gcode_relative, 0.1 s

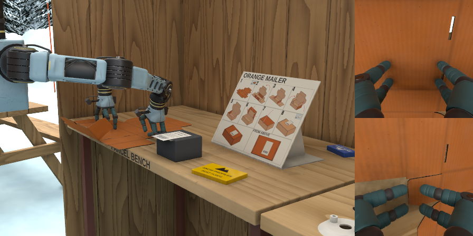R 579 -113 872, 1 38 -93, 2 93 38, 17, tips 19 -17 109, 19 16 109, -19 16 109, -19 -17 109. L 507 141 876, 0 0 -100, 2 100 0, 82, tips 19 49 131, 19 -49 131, -19 -48 131, -19 49 131. Base. Camera -294 -1544 1289, 56 80 -20, 82 -58 0

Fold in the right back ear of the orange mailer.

T1 G91 G1 X-0.5 Y0.6 Z-2.5 A0.0 B0.0 C0.0 S16.9
T2 G91 G1 X0.0 Y0.0 Z0.0 A0.0 B0.0 C0.0 S78.2
